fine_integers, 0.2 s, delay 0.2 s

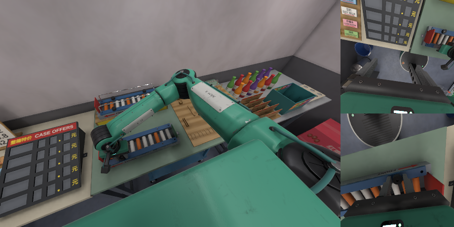R 400 123 897, 1 1 -100, 8 100 1, 32. L 352 414 1173, 0 0 -100, 0 -100 0, 110. Base. Head -22 50. Camera 126 -26 1476, 59 -24 -77, -37 -93 0
40034,12318,89655,1322,31250,148,3201,35204,41375,117282,31396,14,-25,11000,0,0,0,-3841,8713

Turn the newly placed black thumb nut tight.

40064,12351,89667,-12629,28644,-10,3201,35186,41371,117290,31398,13,-29,11000,1,6,1,-3829,8714
